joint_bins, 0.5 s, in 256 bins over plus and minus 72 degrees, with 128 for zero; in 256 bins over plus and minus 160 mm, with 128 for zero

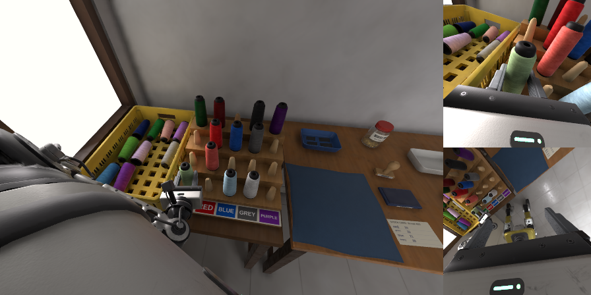R joints 151 14 -121 75 -32 99 -132, 396 -73 571, 0 0 -100, 0 -100 0, 110. L joints 3 54 -75 120 -52 -101 117, 306 316 95, 79 55 -27, 57 -82 0, 42. Torso joints 473. Base. Head 34 48. Camera 105 44 584, 56 37 -74, 56 -83 0

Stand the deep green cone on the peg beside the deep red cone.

128 128 128 128 128 128 128 255 128 129 129 131 128 127 126 127 128 128 128 128 128 128
